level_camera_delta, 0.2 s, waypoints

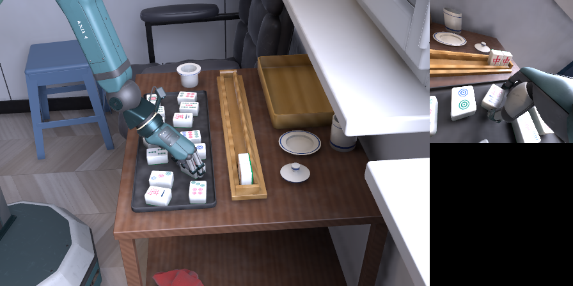R -82 756 938, 20 95 23, 75 0 -67, 33, tips 15 13 124, 15 78 126, 6 44 74. Camera 779, -2 59 81, 100 3 0

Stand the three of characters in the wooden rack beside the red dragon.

R500501502504506496485t500504499i500495499m500500497
